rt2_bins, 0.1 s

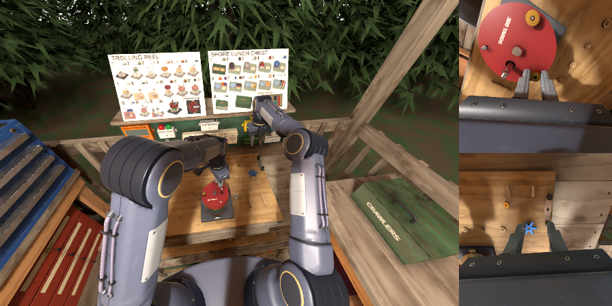R 656 -240 184, 0 0 -100, 9 -100 0, 38. L 460 -19 140, 0 0 -100, 91 43 0, 18. Base. Camera 55 -12 723, 71 -10 -70, -14 -99 0

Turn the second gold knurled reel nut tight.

0 128 128 128 128 128 128 166 128 128 128 128 129 89 255 128 128 128
